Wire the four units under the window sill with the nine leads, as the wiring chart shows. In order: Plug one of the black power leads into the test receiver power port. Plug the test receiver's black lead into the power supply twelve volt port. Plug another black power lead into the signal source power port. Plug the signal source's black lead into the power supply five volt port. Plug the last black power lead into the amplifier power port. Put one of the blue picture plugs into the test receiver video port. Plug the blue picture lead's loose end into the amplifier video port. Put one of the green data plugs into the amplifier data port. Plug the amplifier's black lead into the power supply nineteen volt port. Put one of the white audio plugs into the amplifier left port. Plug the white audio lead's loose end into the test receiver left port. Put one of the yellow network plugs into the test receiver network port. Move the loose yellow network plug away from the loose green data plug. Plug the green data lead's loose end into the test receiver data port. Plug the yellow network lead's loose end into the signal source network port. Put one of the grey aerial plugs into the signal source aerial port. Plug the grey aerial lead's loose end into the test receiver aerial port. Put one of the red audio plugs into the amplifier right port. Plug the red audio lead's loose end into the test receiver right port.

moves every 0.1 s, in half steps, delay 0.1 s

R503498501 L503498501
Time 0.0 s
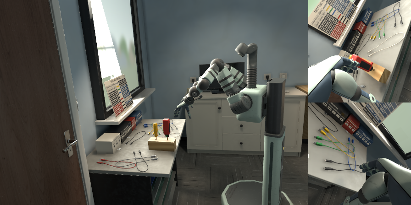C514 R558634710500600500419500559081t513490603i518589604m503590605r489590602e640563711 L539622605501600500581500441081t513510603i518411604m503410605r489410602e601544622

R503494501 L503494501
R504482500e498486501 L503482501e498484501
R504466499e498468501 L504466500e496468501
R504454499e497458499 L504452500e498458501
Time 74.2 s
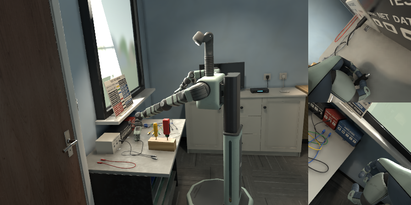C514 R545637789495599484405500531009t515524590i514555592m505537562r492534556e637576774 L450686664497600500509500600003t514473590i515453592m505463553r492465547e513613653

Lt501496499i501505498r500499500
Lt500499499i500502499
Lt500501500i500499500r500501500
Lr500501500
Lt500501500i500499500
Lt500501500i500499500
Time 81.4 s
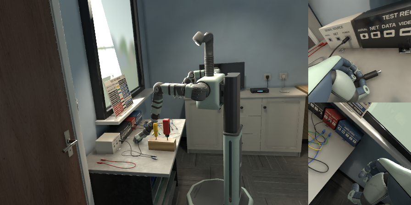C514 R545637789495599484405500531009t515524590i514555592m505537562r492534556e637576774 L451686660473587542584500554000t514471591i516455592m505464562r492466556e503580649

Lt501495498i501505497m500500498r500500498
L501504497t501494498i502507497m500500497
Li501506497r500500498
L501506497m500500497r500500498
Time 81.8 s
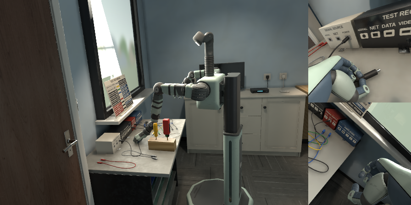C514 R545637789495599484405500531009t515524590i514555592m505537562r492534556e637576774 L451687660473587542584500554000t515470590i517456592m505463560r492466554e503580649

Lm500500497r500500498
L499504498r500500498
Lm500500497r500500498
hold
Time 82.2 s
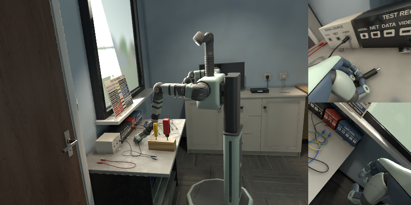C514 R545637789495599484405500531009t515524590i514555592m505537562r492534556e637576774 L451687660473587542584500554000t515470590i516456591m505463557r492466551e503580649

Lm500500498r500500498
Lm500500498r500500498
hold
Lm500499498r500499498
hold
Lt500493497i501506496
L501496497i502507496r500499499
L501486497t501492497
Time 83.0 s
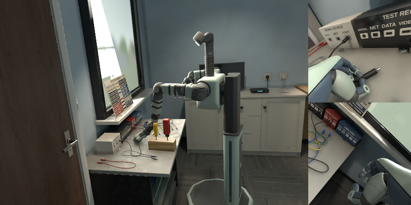C514 R545637789495599484405500531009t515524590i514555592m505537562r492534556e637576774 L451687660473587542584500554000t515470590i516456591m505462553r492465548e503580649

L499470498t501492496
L502458499i497507496
L504452499
L501458497
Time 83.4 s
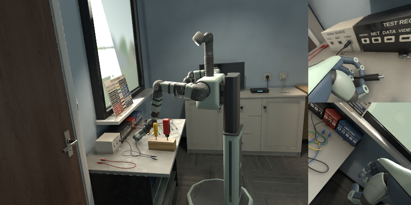C514 R545637789495599484405500531009t515524590i514555592m505537562r492534556e637576774 L451681660473587542584500554000t514469590i521457591m505462553r492464547e504575649

L499476498
hold
L501498497
hold
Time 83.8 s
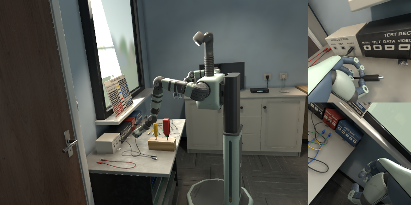C514 R545637789495599484405500531009t515524590i514555592m505537562r492534556e637576774 L451676660473587542584500554000t513469590i521458591m505462553r492464547e504569648

L501498502
L503502523503502501500
L506506543503506501500
L509510555505512502500
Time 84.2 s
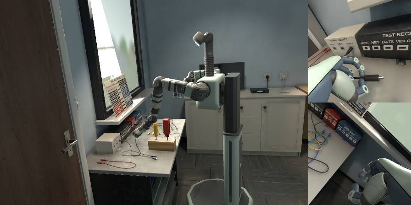C514 R545637789495599484405500531009t515524590i514555592m505537562r492534556e637576774 L451676662473586543584500554000t513469590i521458591m505462553r492464547e505570649

L509514561506518504500
L506520558509520505500
L507524551510522504500
L505522539508518503500
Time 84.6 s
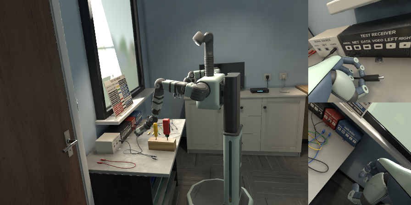C514 R545637789495599484405500531009t515524590i514555592m505537562r492534556e637576774 L453680677477583551591500541000t513469590i521458591m505462553r492464547e507576653

L505518528505514502500
L505518517
L502516510503504501500
L501510504
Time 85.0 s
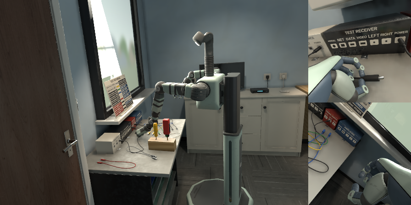C514 R545637789495599484405500531009t515524590i514555592m505537562r492534556e637576774 L454684683481581555594500533000t513469590i521458591m505462553r492464547e507581654

hold
Lt502496498i496502498m500500502r500501502
Lt501504500i495492500m500500505r500501504
Lt501510500i495486500m500502507r500502508
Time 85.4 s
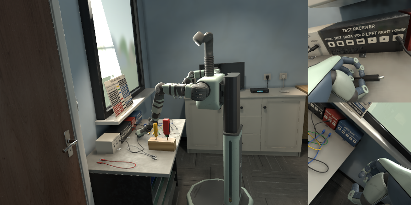C514 R545637789495599484405500531009t515524590i514555592m505537562r492534556e637576774 L454685684481581556595500533000t513469590i520457591m505462553r492464547e507582654

Lt501511501i497486500m500501507
Lt500508501i497490501m500500505
Lt500503500i498496500
hold
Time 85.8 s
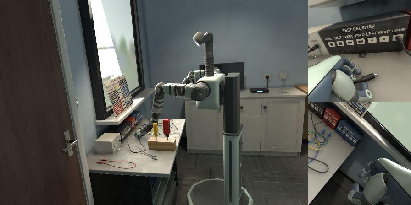C514 R545637789495599484405500531009t515524590i514555592m505537562r492534556e637576774 L454685684481581556595500533015t514480591i514442592m505463562r492466555e507582654

L501498497
hold
L501496497
L501486497
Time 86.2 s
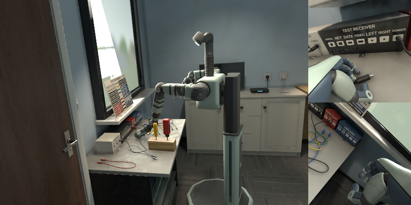C514 R545637789495599484405500531009t515524590i514555592m505537562r492534556e637576774 L454685684481581556595500533015t514480590i514441591m505463562r492466555e507582654

L500474496500502500500
L500472489495514498500e506470504
L501478480490524497500t500499500i500502500
L503484475487530499500t500498500i500501500
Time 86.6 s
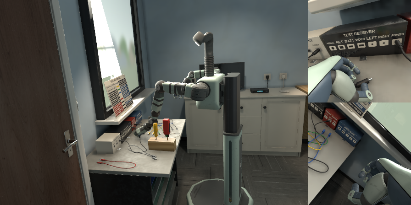C514 R545637789495599484405500531009t515524590i514555592m505537562r492534556e637576774 L454681683484582555596500528015t514480590i514441591m505463562r492466555e507577654

L502488473486530497500t500497499i500503499
L501492482492520497500t500499500i500501500
hold
Lt500498500i500503500m500500499r500500499
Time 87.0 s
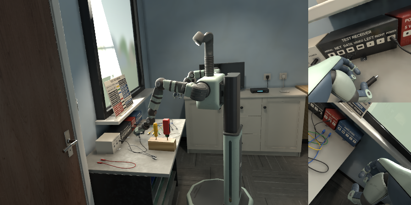C514 R545637789495599484405500531009t515524590i514555592m505537562r492534556e637576774 L455678678495586550600500509012t514478590i514444591m505463562r492466555e507573654

Lt500500501i500501500m500501500r500500501
L501500497500498500500t500499500r500500501
L503506492500486500500t501496499i501503499m500500499r500500499
L506512489500474500500t500500499i500501500m500500501r500500499
